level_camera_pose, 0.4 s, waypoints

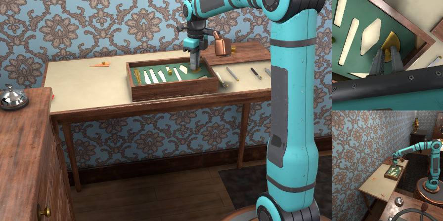R 103 632 1342, 0 100 0, 56 0 83, 16. Camera 688, -1 53 85, 100 2 0
R526658585500600500556500583016

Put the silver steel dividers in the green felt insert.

R526651586500600500557500582016
